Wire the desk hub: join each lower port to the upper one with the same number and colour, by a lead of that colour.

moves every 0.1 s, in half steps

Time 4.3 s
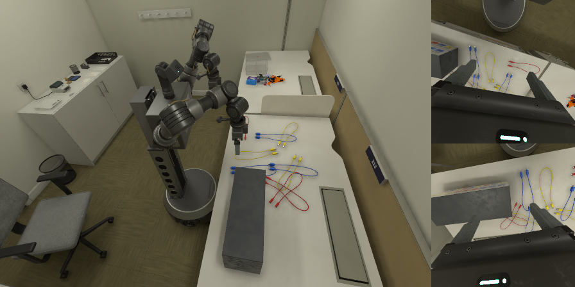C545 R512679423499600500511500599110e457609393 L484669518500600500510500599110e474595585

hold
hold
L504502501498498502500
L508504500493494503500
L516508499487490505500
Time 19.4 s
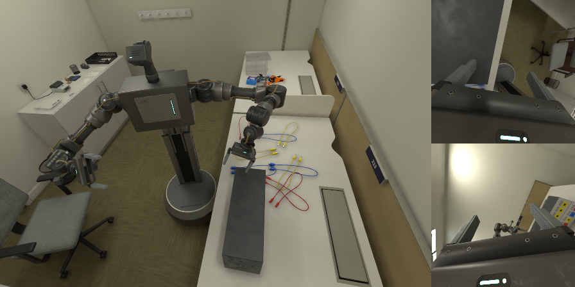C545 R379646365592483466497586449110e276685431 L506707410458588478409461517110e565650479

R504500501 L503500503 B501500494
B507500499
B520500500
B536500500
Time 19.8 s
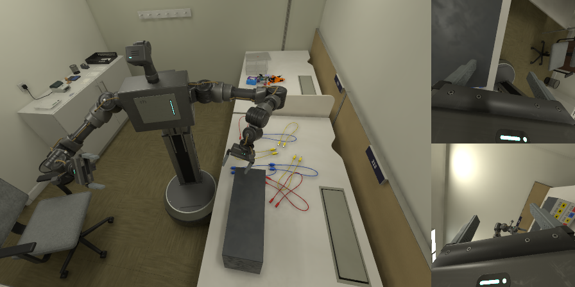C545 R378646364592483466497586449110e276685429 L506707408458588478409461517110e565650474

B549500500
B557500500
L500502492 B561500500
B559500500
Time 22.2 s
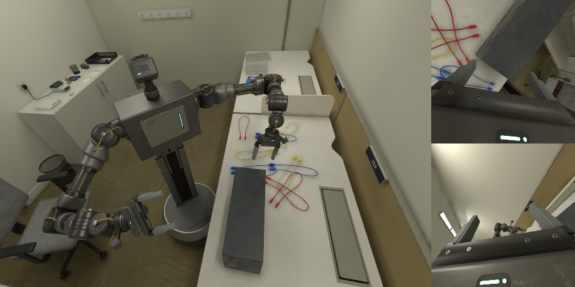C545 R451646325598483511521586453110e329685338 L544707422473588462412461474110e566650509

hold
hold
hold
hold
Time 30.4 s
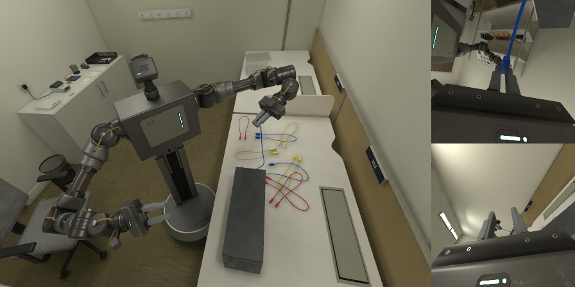C545 R450646325598483511521586453034e329685338 L530646421426540446562509422011e564643516

L474360439489502514500
L450382445492504510500
L427404448492502507500
L407424448495498505500
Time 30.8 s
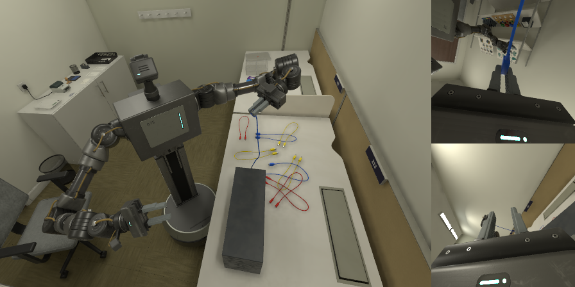C545 R450646325598483511521586453034e329685338 L522619408422531445560510421011e567639498

L394440451495494503500
L386452461495490503500e503484439
L392458471493486503500
L420452473491484504500
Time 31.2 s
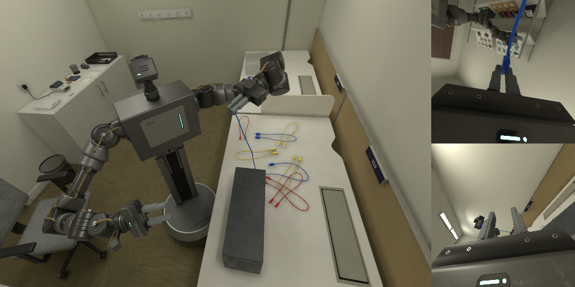C545 R450646324598483511521586454034e329685338 L501609400425528440565508424011e568636485

L466438468487484505500
L531424460482486506500
L573410456478486508500
L575398467473486511500
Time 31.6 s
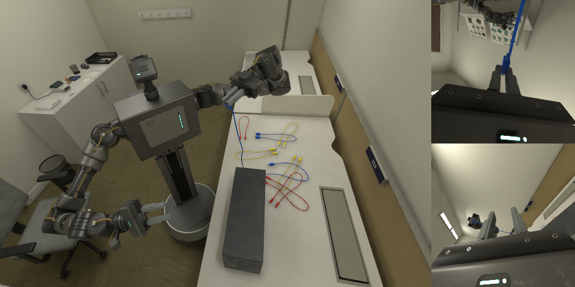C545 R450646325598483511521586453034e329685338 L502595393430518431571503430011e567631479

L550386486471486512500
L527382510468488514500
L515384526468492516500
L512396531468494516500e500498508
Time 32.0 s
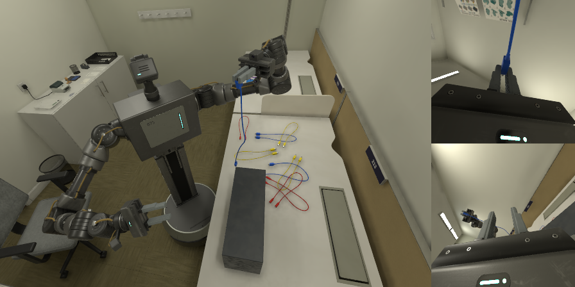C545 R450646325598483511521586453034e329685338 L509573393435498424576496435011e567628478

L515416528470498518500e502508509
L516454520474498517500e506530509
L516502510480500518500e510558512
L513552497484498519500e511586525
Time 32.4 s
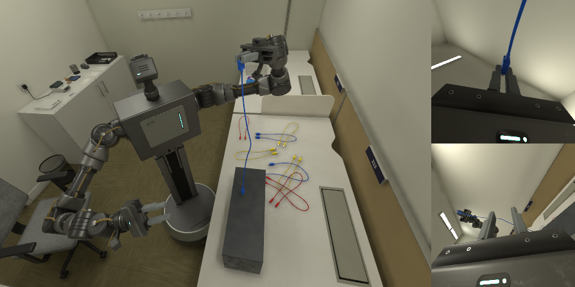C545 R450646325598483511521586453034e329685338 L512562397438480424578494437011e568633480

L514590483490498520500
L511622466495496522500
L512636452499494524500
L506640432502492527500
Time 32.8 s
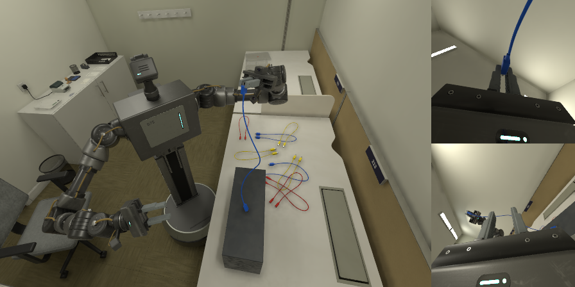C545 R450646325598483511521586453034e329685338 L514580393443467425580501439011e568653486

R504504499498500500500 L503636417504492528500
R519518496494502501500 L498632402509492526500
R539538490487506501500 L498628393511490525500e474592441
R560558486479512502500 L497626387515486526500e467586434
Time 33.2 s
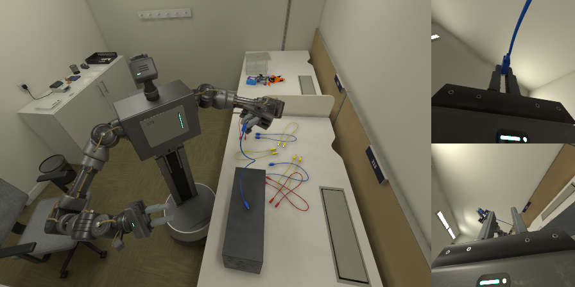C545 R454649324598484510519584450034e332687338 L515609374455460420581520445011e565672478

R573574485473514502500 L496626385519484525500e464578431
R575586485464518505500 L494626382526480522500e458572426
R571596484460520506500 L493628380533476519500e455562423
R565602485456520505500 L491630378539470517500e452548416
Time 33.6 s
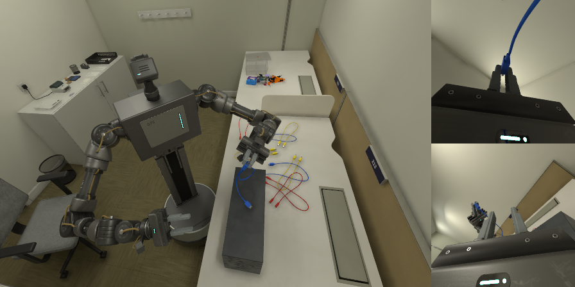C545 R468665321599487503511571431034e342694338 L514633351472468410583539460011e557687464

R562602487458520505500 L492632376546466516500
R562592487458520505500 L494634376550464513500
R568574488464516505500 L495634380552464513500
R576540489477510501500 L497624391549466510500e443502400
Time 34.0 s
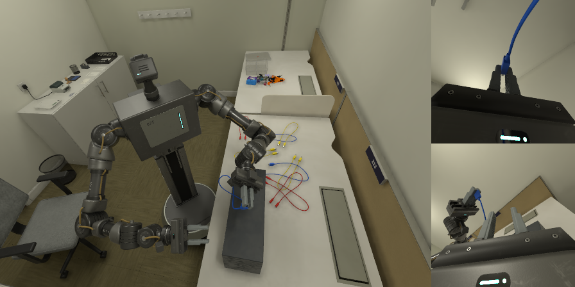C545 R480683319599490494500550413034e352702342 L513659328495496400583555494011e546693446

R579510494490506500500 L497610407545468510500e444494408
R570494496 L500582431538470506500e451488422
R553492499 L501558455530476504500
R529494500 L501528478516484501500
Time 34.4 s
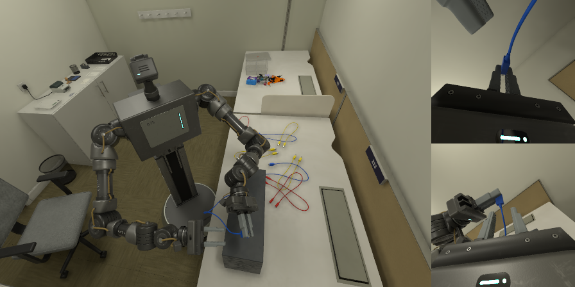C545 R493684317599490492498546411034e365703342 L512676314512520403579557522011e536692431

L501508494506494501500
hold
hold
hold
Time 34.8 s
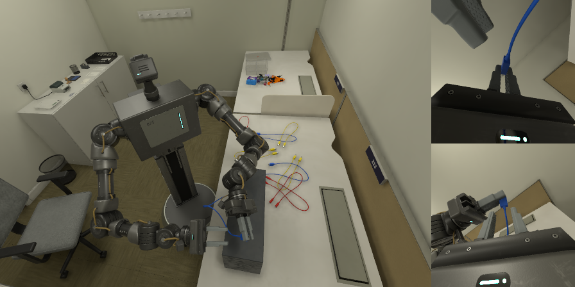C545 R495684318599490492498546411034e367703341 L512678312516525404578556528011e535692430

hold
hold
R521500498
R542500497500498502500
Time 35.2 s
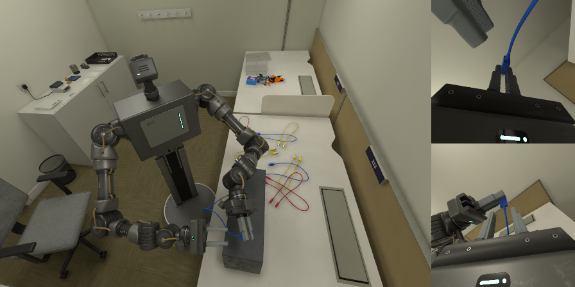C545 R496684317599490492498546411034e368702341 L512678312516525404578556528011e535692430

R558500496
R558500496
R551498499
R541496499
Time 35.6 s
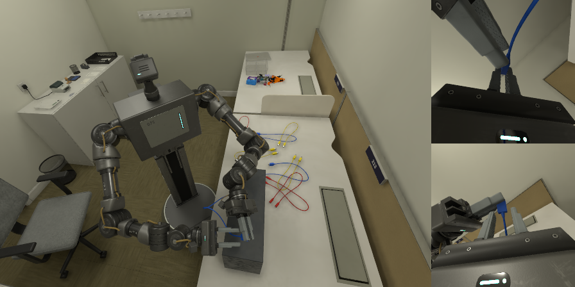C545 R505684316599491493498546411034e378700341 L513678312516525404578556528011e535692430

R523496499
hold
R500500500
R500500500
hold
R500500500500500500466 L500500500
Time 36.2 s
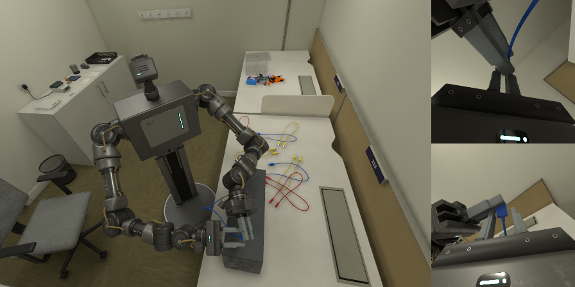C545 R510684316599491493498546411034e381699341 L513678312516525404578556527011e535692430

hold
hold
hold
hold
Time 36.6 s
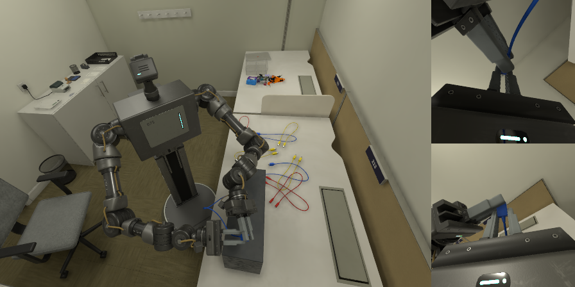C545 R510683316599491493498546411020e381699341 L513678312516525404578556527011e535692430

hold
hold
hold
L500498500500500500515
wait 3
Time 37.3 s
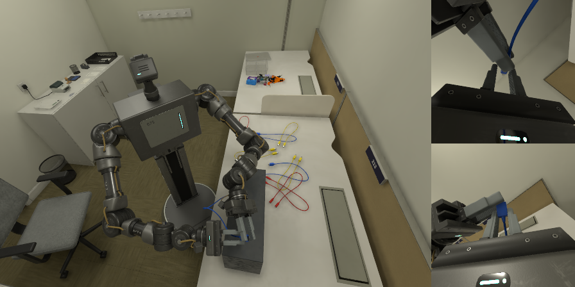C545 R510684316599491493498546411020e381699341 L513678312516525404578556527026e535691430

L497498514
L494492540
L492486556501510496500
L494484556501530488500e541494546
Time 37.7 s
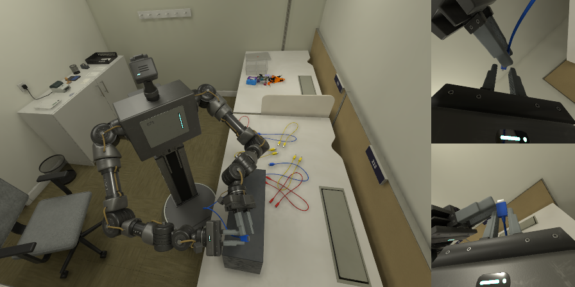C545 R509684316599491493498546411020e381699341 L511677317515525404579556526026e537693433

L504486548497548477500
L514492538494560468500
L522498531487562463500
L525498526482562459500
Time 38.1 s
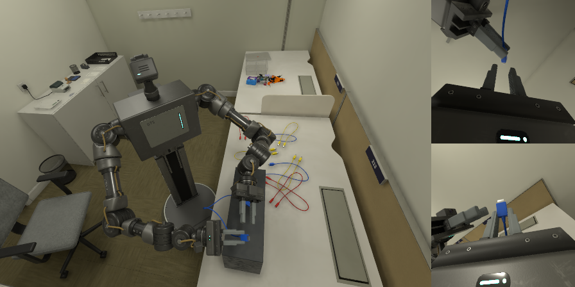C545 R510684316599491493498546411020e381699341 L513675325485521403592540495026e548689444

L527500526474558458500
L527496526470554457500
L529500527466552456500
L529500527464548456500
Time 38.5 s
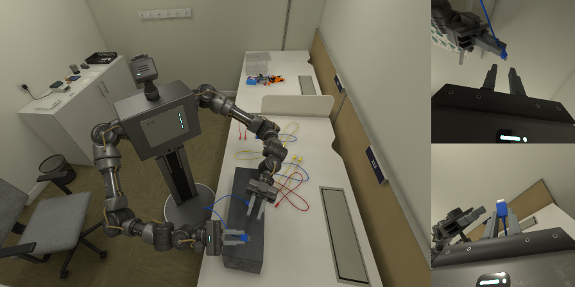C545 R510683316599491493498546411020e381699341 L519675330456513411590508456026e554684452

L529504529461546455500
L526506530459544454500
L526508530457542452500
L526508530457538452500
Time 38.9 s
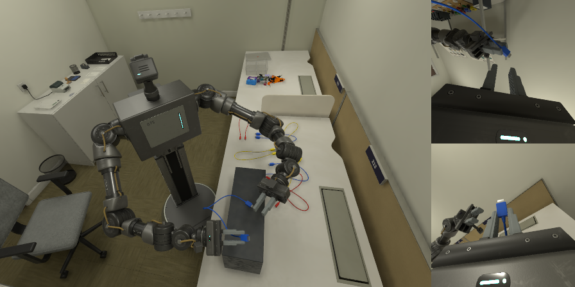C545 R510684316599491493498546411020e381699341 L524676336434508425570469436026e557676452

L526512532457538450500
L524516534460536449500
L521520535461536445500
L518526539465536442500
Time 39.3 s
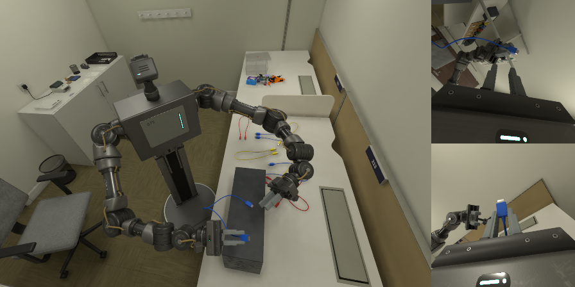C545 R510684316599491493498546411020e381699341 L529679342421514440537432436026e559663448

L518530541472534439500
L515534544481534437500
L510542547494532433500
L506546548506528432500
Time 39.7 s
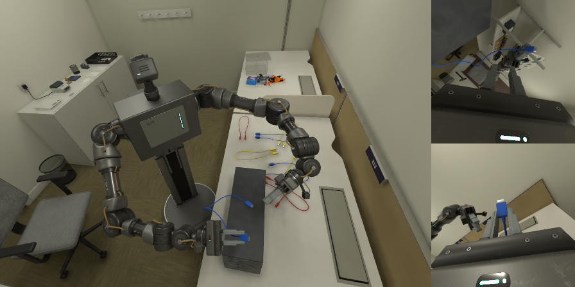C545 R510684316599491493498546411020e381699341 L532686350420540455491418444026e560646445

L502548547520522433500
L498550547530518435500
L497550542540510437500e460406457
L496548540547504441500
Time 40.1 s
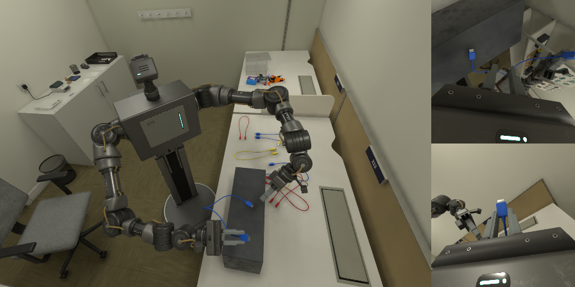C545 R510684316599491493498546411020e381699341 L533695359441576474452441435026e555629441

L496544538551496441500
L494542536553492444500
L494544529547490451500
L493552521537490463500
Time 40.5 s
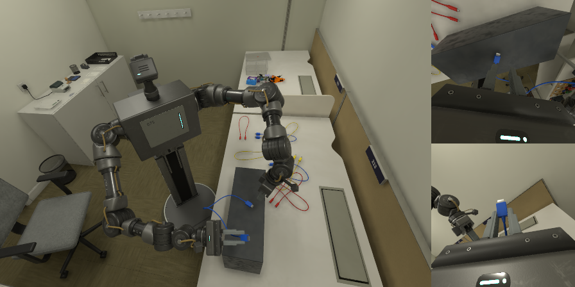C545 R509684316599491493498546411020e381699341 L532703366473596501441485420026e542618426

L493560515525492477500
L491564512513496488500
L492550507
hold
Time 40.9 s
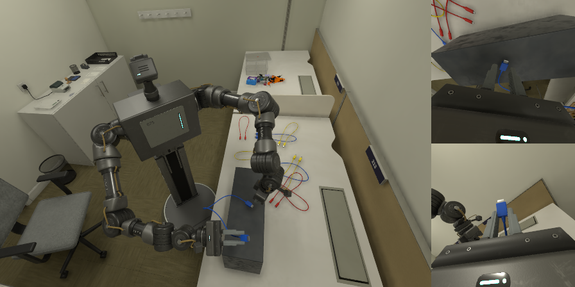C545 R509684316599491493498546411020e381699341 L531713368484598512443500418026e538623419

hold
hold
hold
L485520501500504500509
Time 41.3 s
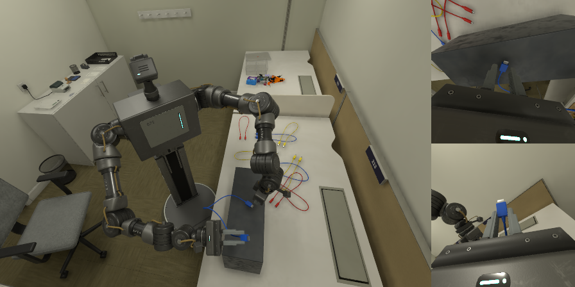C545 R509683316599491493498546411020e381699341 L530715368484598511443500418026e538623419

L475540503500510500500
L466560507500512500500
L468564506500512500500
L474562507
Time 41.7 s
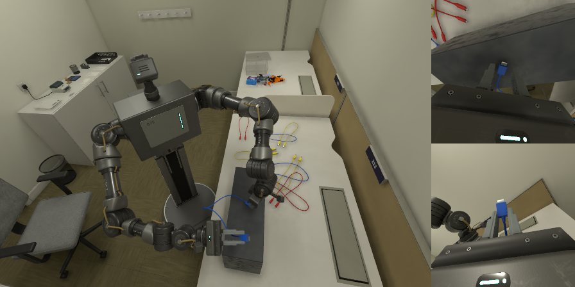C545 R510684316599491493498546411020e381699341 L525725369484598513438500422035e538629417

L487550505
L495530503
hold
hold
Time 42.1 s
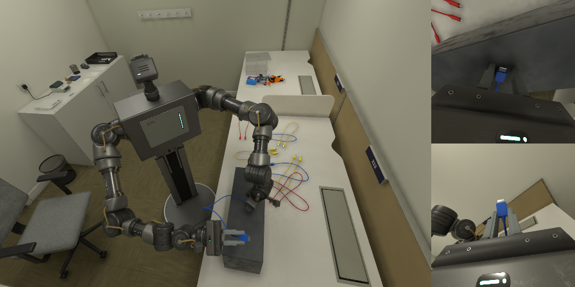C545 R510684316599491493498546411020e381699341 L523732370484598513437500422035e538634416

hold
hold
L500498500500500500465
hold
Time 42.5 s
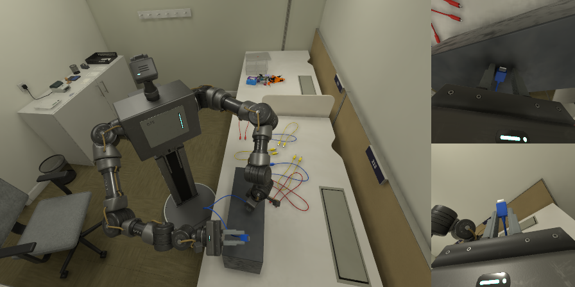C545 R510684316599491493498546411020e381699341 L523732370484598513437500422031e538634416

hold
hold
L500496500
L500476500
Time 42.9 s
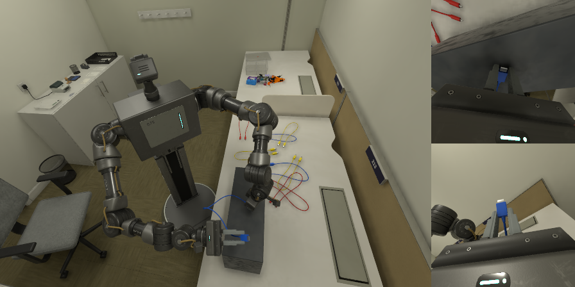C545 R510684316599491493498546411020e381699341 L523731370484598513437500422020e538634416

R496498501 L500450502
R478494510497498503500 L498424502
R455488519492494509500 L491418512500498500500
R426488531486492519500 L474442546503494503500e523452538
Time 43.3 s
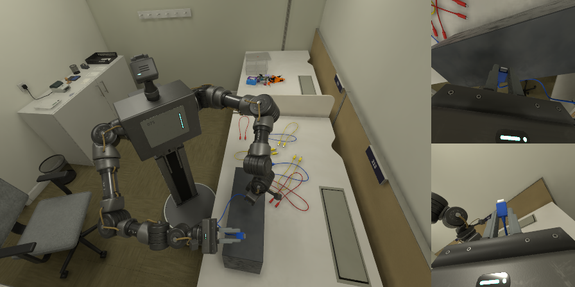C545 R504682318600494495498543410020e377699340 L522718371484598512438500422020e538625419

R408494540480488526500 L455482585507492506500
R399514550476488536500 L441514612510490508500
R402538555473490539500 L440526620514490509500
R410564557474494544500 L439530622519490508500
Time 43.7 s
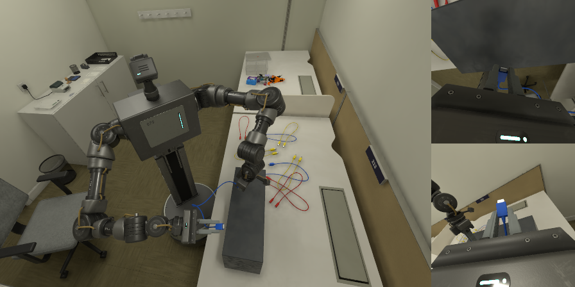C545 R486686328599517500496528404020e359691334 L512720391479596518443503418020e547624430

R417582554476496544500 L440532620523488509500e528532531
R426598550479500543500 L437532622531486509500
R435610546481502541500 L440528620537486508500
R448620544485504542500 L445522613543486507500
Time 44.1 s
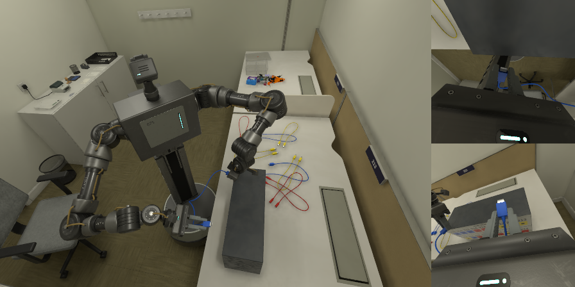C545 R472705337590543496490512401020e348688333 L500725414473590535450517415020e552631434

R459624538487506540500 L452518602545486508500
R473628531490506537500 L463512580540488506500
R484630525493506533500 L474506556530490504500e496522491
R499624516496506530500 L486500530518494502500e495510493
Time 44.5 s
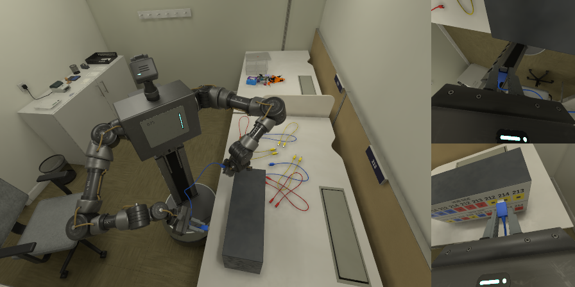C545 R467729343577562490485503401020e350693336 L494727429466578552455536418020e552639433

R510612508497506526500
R520598500
R527582498498502508500
R528574496
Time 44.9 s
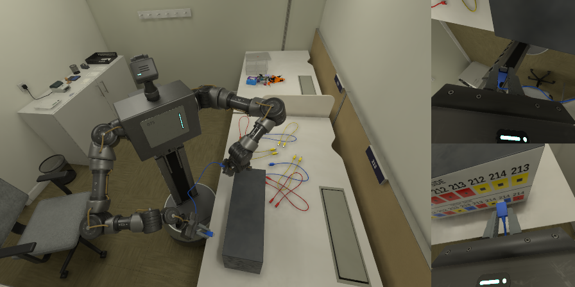C545 R471748343571570488482500402020e358700340 L493727429466577554456537418020e552639432

R528570496 L498500500
R526572495
R528570496
R528572496
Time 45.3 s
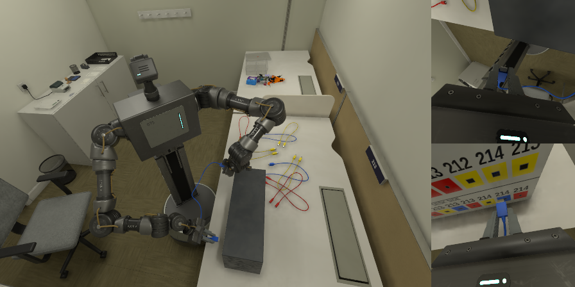C545 R475760342571570487482500402020e362707344 L493727429466577554456537418020e552639432

R528570496
R524564495
R519550496
R513530499
